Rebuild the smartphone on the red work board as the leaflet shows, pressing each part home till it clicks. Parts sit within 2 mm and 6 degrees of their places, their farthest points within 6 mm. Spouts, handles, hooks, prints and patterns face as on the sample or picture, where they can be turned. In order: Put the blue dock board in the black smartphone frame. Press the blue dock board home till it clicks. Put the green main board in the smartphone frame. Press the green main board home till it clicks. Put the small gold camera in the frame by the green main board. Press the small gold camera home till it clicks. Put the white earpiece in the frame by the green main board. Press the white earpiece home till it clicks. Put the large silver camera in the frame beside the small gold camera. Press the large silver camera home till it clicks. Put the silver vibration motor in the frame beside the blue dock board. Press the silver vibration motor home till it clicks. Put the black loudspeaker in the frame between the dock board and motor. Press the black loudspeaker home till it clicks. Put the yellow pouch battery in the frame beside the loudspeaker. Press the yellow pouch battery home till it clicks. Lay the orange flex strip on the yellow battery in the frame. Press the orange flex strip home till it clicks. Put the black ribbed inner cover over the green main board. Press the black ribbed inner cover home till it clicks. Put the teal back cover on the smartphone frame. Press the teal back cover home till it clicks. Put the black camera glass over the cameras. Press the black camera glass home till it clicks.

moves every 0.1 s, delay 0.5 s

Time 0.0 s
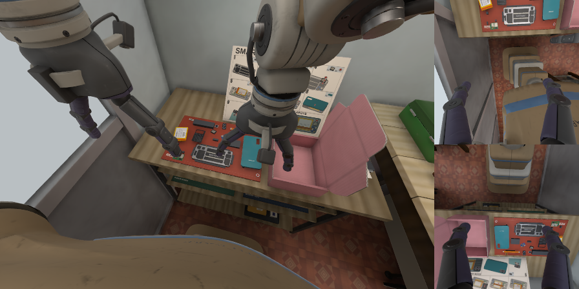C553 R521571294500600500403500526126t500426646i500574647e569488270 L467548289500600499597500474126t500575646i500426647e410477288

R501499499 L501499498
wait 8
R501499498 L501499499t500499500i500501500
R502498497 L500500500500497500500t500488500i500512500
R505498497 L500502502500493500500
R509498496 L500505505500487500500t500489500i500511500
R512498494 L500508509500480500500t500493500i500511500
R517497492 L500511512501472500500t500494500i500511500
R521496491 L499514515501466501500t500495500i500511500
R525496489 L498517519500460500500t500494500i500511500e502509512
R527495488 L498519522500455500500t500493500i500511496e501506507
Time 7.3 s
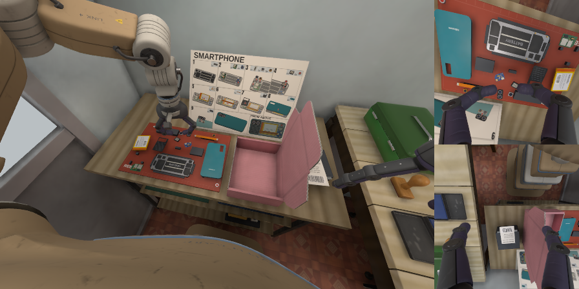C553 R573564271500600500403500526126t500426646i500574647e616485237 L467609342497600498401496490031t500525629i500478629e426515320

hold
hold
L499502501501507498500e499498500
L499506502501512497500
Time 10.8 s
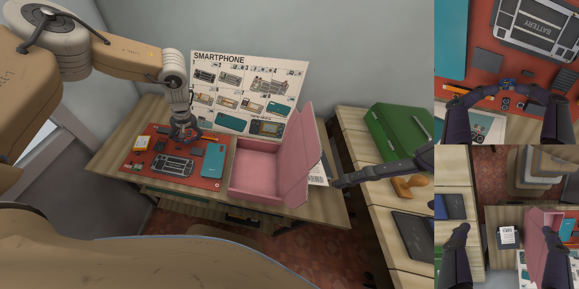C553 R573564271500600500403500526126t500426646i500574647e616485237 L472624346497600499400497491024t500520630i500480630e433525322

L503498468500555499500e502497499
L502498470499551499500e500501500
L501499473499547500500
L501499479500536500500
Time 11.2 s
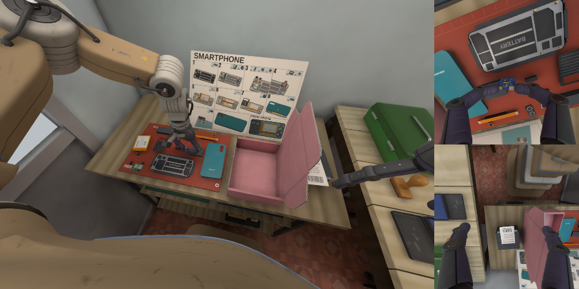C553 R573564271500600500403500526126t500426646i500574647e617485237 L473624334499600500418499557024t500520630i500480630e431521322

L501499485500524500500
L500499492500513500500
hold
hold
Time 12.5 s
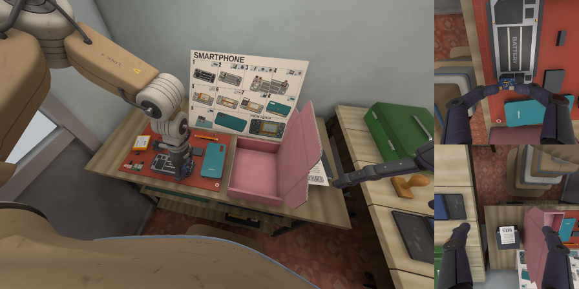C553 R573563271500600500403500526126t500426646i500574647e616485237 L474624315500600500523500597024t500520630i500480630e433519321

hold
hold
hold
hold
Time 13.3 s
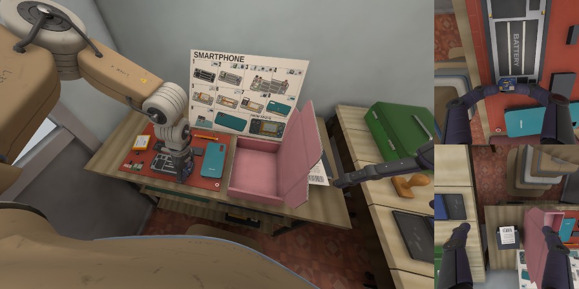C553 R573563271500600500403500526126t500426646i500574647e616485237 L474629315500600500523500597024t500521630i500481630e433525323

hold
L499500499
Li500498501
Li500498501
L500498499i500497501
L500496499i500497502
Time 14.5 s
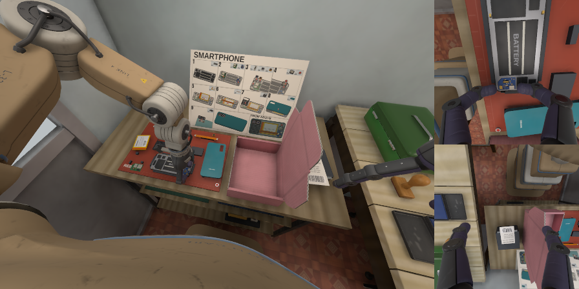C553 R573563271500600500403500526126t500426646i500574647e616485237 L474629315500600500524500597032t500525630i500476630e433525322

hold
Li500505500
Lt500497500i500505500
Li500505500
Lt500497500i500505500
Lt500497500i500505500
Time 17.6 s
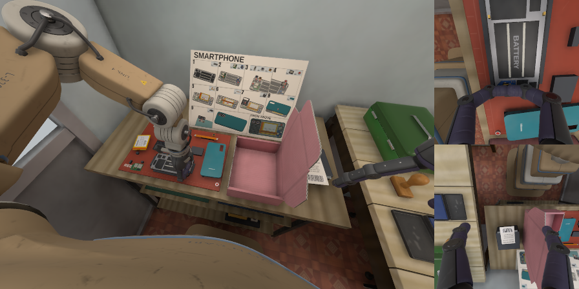C553 R573563272500600500403500526126t500426646i500574647e616485238 L473630316500600500524500597000t500507626i500496626e432526323

L485487500i500490501
L473493502500499499500
L460497503
L452499504500498500500t500500499e450506489
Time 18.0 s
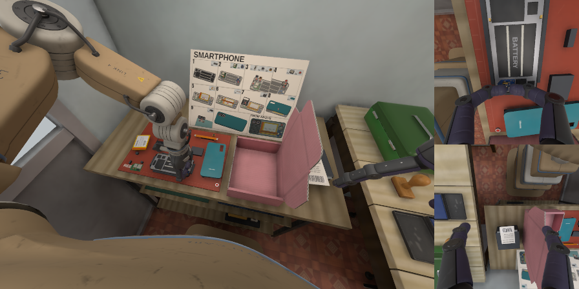C553 R573563272500600500403500526126t500426646i500574647e616485237 L473627315500600500523500597010t500516629i500489629e432525322

L449499504e445512485
L447499505500498501500e443514479
L447499505e451508475
L451499504500498501500
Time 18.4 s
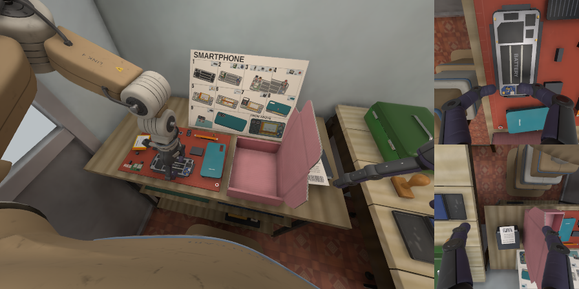C553 R573563271500600500403500526126t500426646i500574647e616485237 L465623316501600500523499597035t500526631i500475631e423521321

L456497503
L468498502
L481498501
L491498500
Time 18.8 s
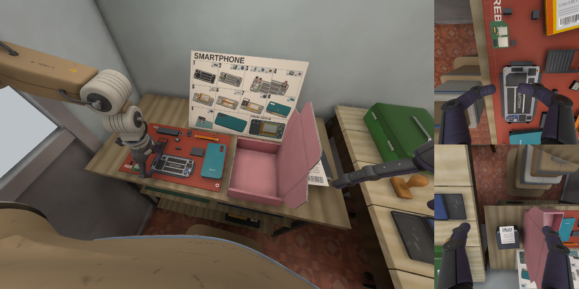C553 R573564271500600500403500526126t500426646i500574647e617485237 L443624319501600500520500598035t500526630i500475631e400525315

hold
hold
L501499499
hold
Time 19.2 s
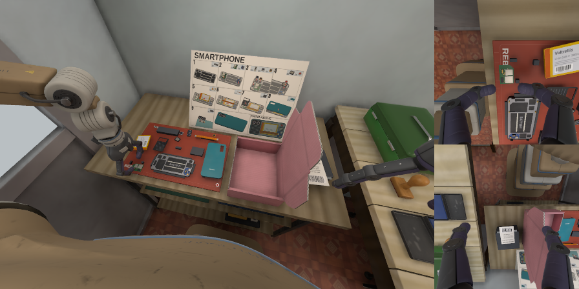C553 R573563272500600500403500526126t500426646i500574647e617485237 L427623320501600500519500598035t500526630i500475631e384527304

hold
hold
L501498500
hold
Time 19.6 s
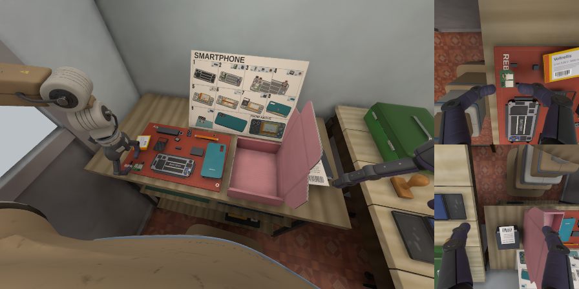C553 R573564272500600500403500526126t500426646i500574647e617485237 L425623320500600500519500598035t500526630i500475631e382527302

L501499499
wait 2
L501504499
L501509499
L501513499e503512504
L500514499
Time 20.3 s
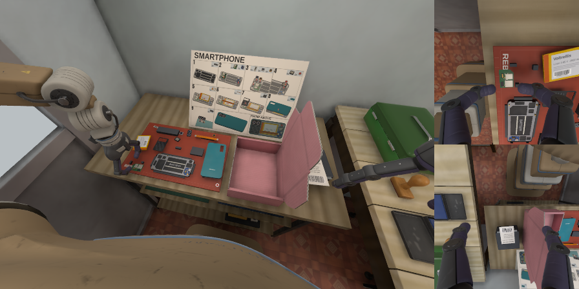C553 R573564272500600500403500526126t500426646i500574647e617485237 L425623321500600500519500598035t500526630i500475631e383527302

L500512498
L500508499
hold
hold
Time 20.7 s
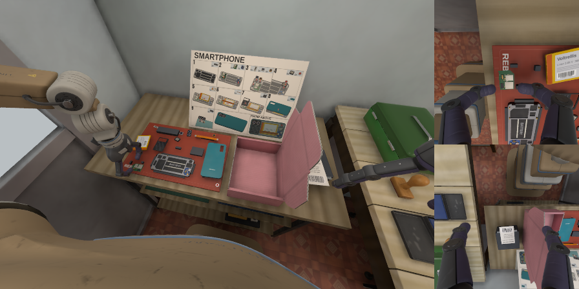C553 R573564272500600500403500526126t500426646i500574647e617485237 L426626321500600500519500598035t500526630i500475631e383528303

hold
Lt500495500i500505500
hold
hold
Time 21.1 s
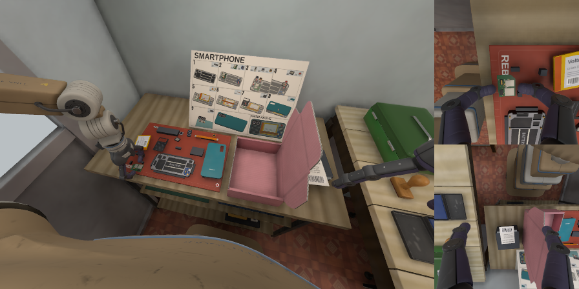C553 R573564272500600500403500526126t500426646i500574647e617485237 L426631321500600500519500598035t500526630i500475630e384532304

Lt500497500i500504500
Li500504500
Lt500497500i500504500
Lt500501500i500501500
Lt500499498i500504498
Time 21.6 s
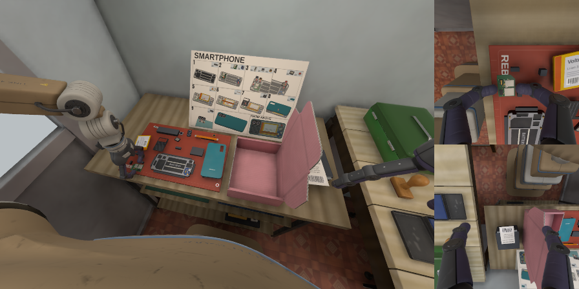C553 R573564272500600500403500526126t500426646i500574647e617485237 L426631321500600500519500598027t500522630i500478630e384532304

L500497498i500505498
L500492499t500497499i500505498
L501487499t500496499i500505498
L501484499t500495499i500506498
L502484499500497500500t500495498i500507498
L504488500500491500500t500494498i500508497
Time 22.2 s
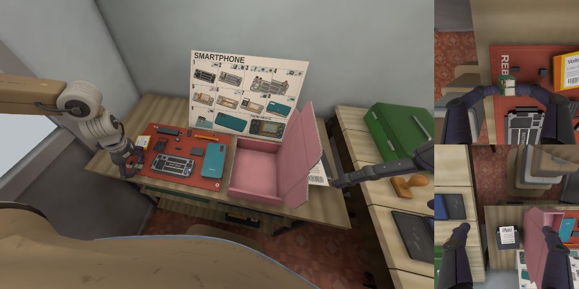C553 R573564272500600500403500526126t500426646i500574647e617485237 L426631321500600500519500598025t500522630i500481630e384532304

L510492501500481500500t500494497i500509496
L516496501500470500500
L521498501500460500500
L523499502499455500500e521498517
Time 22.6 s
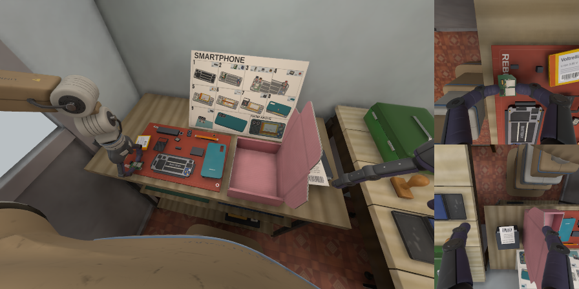C553 R573564272500600500403500526126t500426646i500574647e617485237 L426627321500600500519500598024t500522630i500481630e383531303

L524499503500452499500e522497516
L524499502500451499500
L523498502500453499500
L522498502500456500500
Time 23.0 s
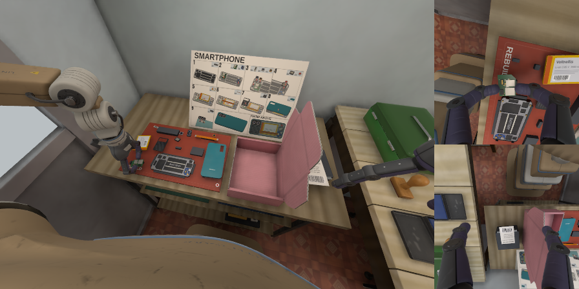C553 R573564272500600500403500526126t500426646i500574647e617485237 L430624321500600500492500600024t500521630i500481631e385529305

L518498501500465500500
L512499500500476499500
L506499500500486499500
hold
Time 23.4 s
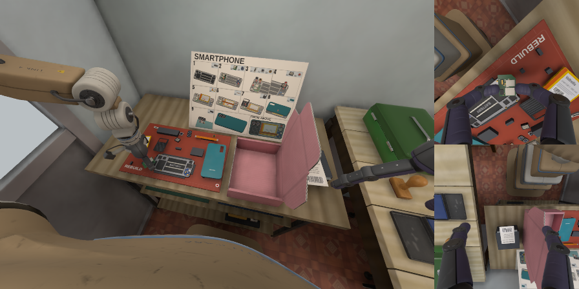C553 R573565272500600500403500526126t500426646i500574647e617485238 L439625322500600500431500572024t500521630i500481631e394530311

hold
L500499499500500500500
hold
hold
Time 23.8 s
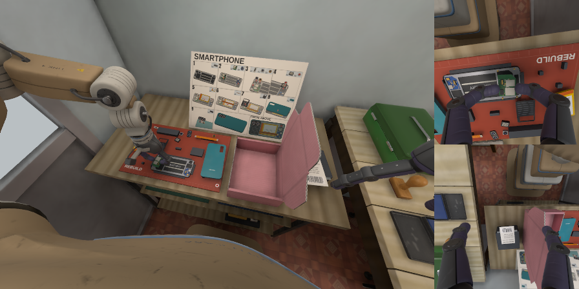C553 R573565272500600500403500526126t500426646i500574647e617485238 L447625323500600500404500528024t500521630i500481631e400531315

L499503499
L499507499
L499510499
L500510499
L500508499
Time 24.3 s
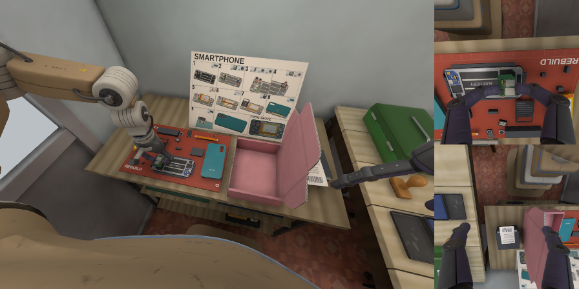C553 R573565272500600500403500526126t500426646i500574647e617485238 L448625324500600500403500523024t500521630i500481631e401531316

L500505499
L500502499501499500500
hold
L501500499500500500500
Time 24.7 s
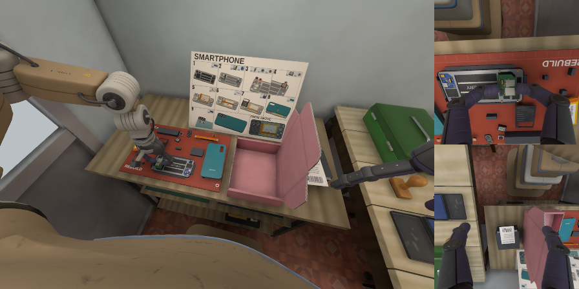C553 R573565272500600500403500526126t500426646i500574647e617485238 L447629324500600500403500523024t500521630i500481631e401533316

hold
L500499499
hold
hold
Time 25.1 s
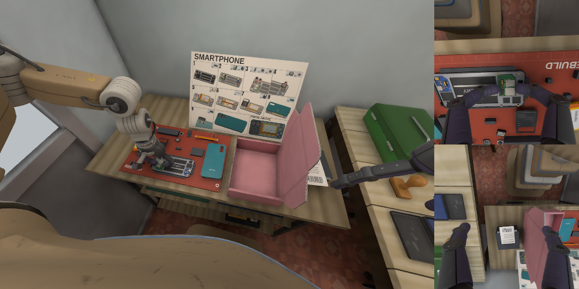C553 R573565272500600500403500526126t500426646i500574647e617485238 L447631324500600500402500522024t500521630i500481631e401535316

hold
Lt500495498i500508496
Lt500498500i500503499
Lt500501500i500499500
Lt500503500i500497500
Lt500504500i500496500
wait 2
Lt500502500i500498500
hold
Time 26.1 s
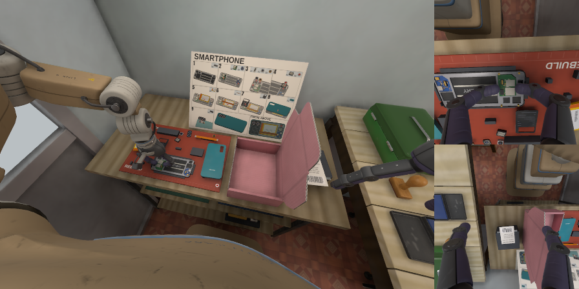C553 R573565272500600500403500526126t500426646i500574647e617485238 L447631323500600500403500522024t500522630i500481630e401535316

L500497499
L500496499t500502501
L500496500t500500501
Lt500499500
Lt500498500
hold
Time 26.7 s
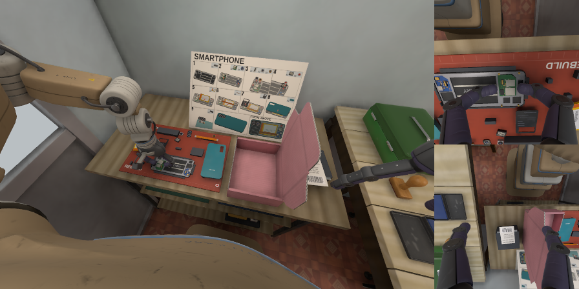C553 R573565272500600500403500526126t500426646i500574647e617485238 L447631323500600500403500522032t500525629i500477630e401535316

hold
hold
hold
hold
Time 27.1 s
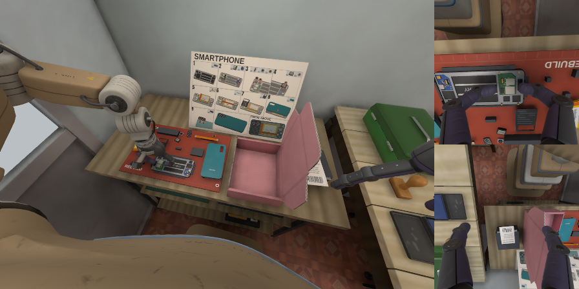C553 R573565272500600500403500526126t500426646i500574647e617485238 L448630324500600500403500522033t500526630i500477630e401535316

hold
Lt500495500i500505500
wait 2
Lt500497500i500505500
Li500505500
Lt500497500i500505500
Lt500497500i500505500
Lt500496500i500505500
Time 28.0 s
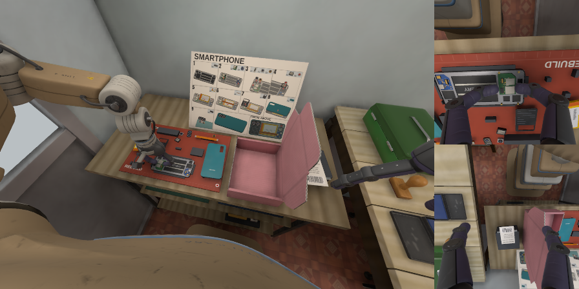C553 R573565272500600500403500526126t500426646i500574647e617485238 L447630324500600500403500522024t500521630i500480630e401535316

Lt500496500i500505500
Lt500496500i500505500
Lt500496500i500505500
Lt500496499i500505500
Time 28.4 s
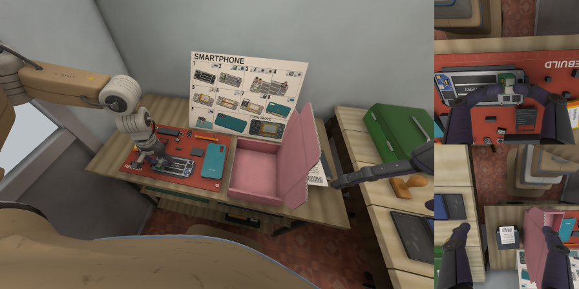C553 R573565272500600500403500526126t500426646i500574647e617485238 L447630324500600500403500522016t500518630i500486630e401535316

Lt500496499i500504500
Lt500496500
L500500498t500496500
L499502498t500496500
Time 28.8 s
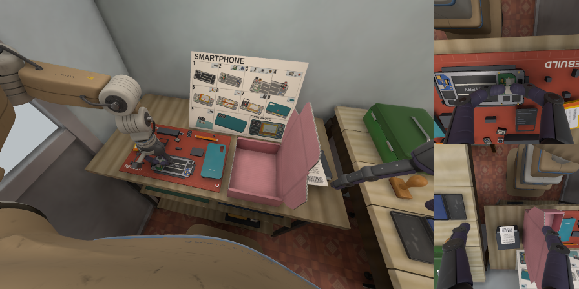C553 R573565272500600500403500526126t500426646i500574647e617485238 L447630324500600500403500522005t500513630i500491630e401535316

L499504498t500499499i500504498
L499508498t500497497i500509495
R500499499 L499511498t500493495i500514492
L499512498t500491495i500515491
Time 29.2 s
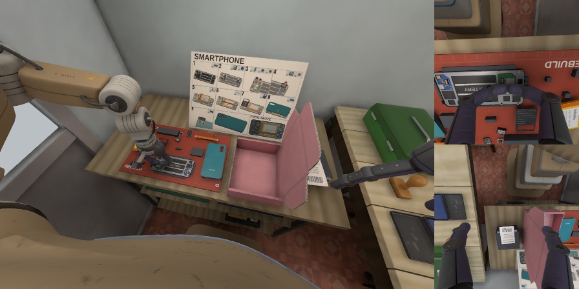C553 R573565272500600500403500526126t500426646i500574647e617485238 L448630324500600500403500522000t500509630i500495631e401535316

L499513498t500492497i500514493
Li500514494
hold
hold
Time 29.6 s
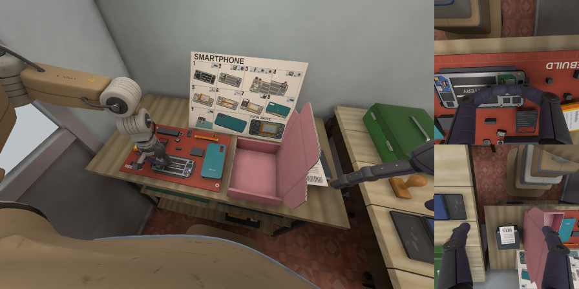C553 R573565272500600500403500526126t500426646i500574647e617485238 L447631324500600501403500522000t500508628i500496629e401536316

L498506498t500493499i500512496
L498499498t500498501i500504500
L498492498t500506503i500493503
L500486499t500510503i500487503
L506485503
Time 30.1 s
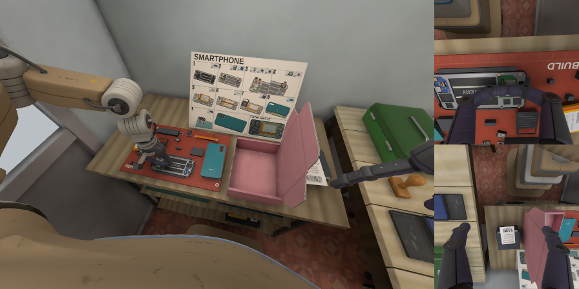C553 R574565272500600500403500526126t500426646i500574647e617486239 L447632324500600501403500522000t500508626i500496626e401536317

L515488509501499500500
L529493519502498501500
L542497528502497501500
L550499533502497501500e557497516
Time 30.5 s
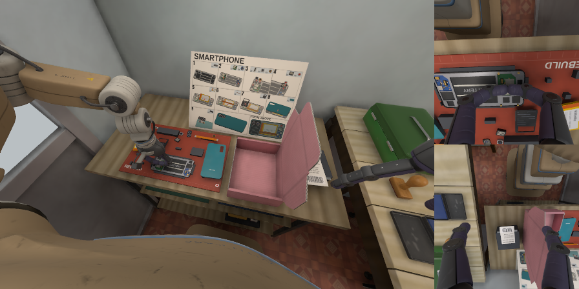C553 R574565272500600500403500526126t500426646i500574647e617485238 L447630323500600500402500522000t500511629i500494629e401535315

L554498535503497501500e563497512
L555497537504497501500
L553498535504496501500
L551499534504496501500
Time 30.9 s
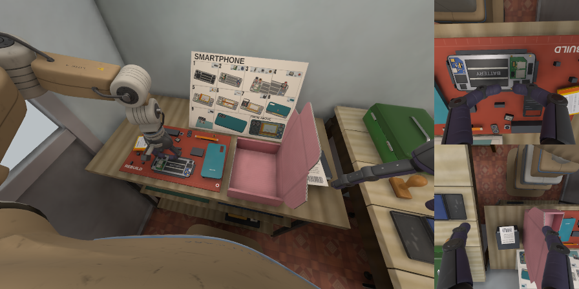C553 R574565272500600500403500526126t500426646i500574647e617485238 L456626330499600502402499520017t500517630i500484631e408533319

L545499531504497501500
L534498523
L520497514503499500500
L509498507
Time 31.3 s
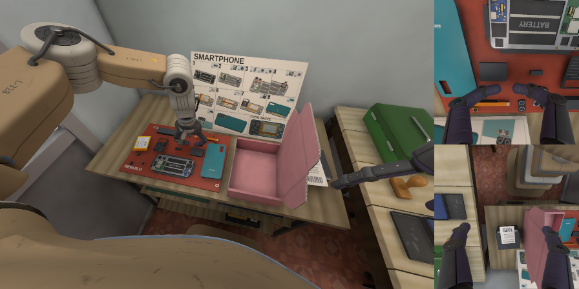C553 R573565271500600500403500526126t500426646i500574647e617485238 L479626345497600505401497515018t500518630i500483631e433532323

L501499502
hold
hold
hold
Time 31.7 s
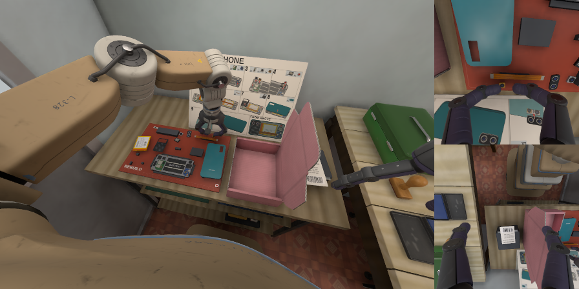C553 R573565271500600500403500526126t500426646i500574647e616485237 L497626357496600508401495511018t500517630i500483631e460536318

hold
L497498498
L496498497
hold
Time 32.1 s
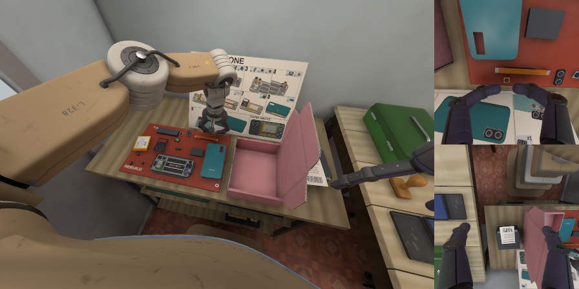C553 R573565271500600500403500526126t500426646i500574647e616485237 L498626358496599509401495511018t500517630i500483631e466537315

hold
hold
L498505499494501498500
L498510501490503496500e525521485
L500510501493503496500
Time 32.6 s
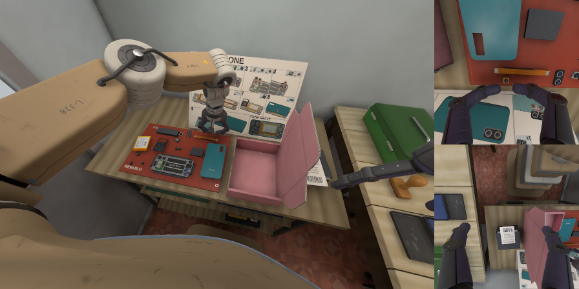C553 R573565271500600500403500526126t500426646i500574647e616485237 L498625358496599509401495511018t500517630i500483631e464537316

L500509499
L498508498
L497506498
hold
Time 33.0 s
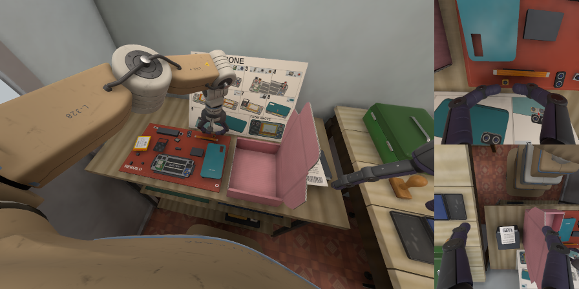C553 R573565271500600500403500526126t500426646i500574647e617485238 L498627358498600503401497512018t500517630i500483631e466538315

L498500497
hold
hold
L498499498
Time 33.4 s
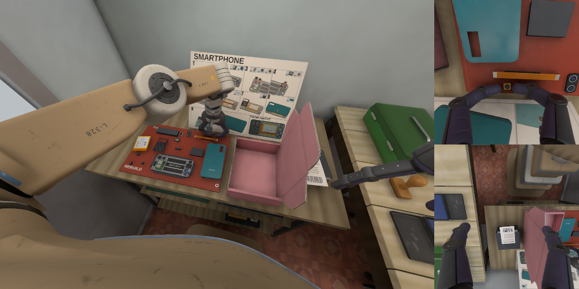C553 R573565271500600500403500526126t500426646i500574647e616485237 L498631359500600500401500514018t500517630i500483631e472545311

hold
Lt500494500i500505500
hold
Li500505500
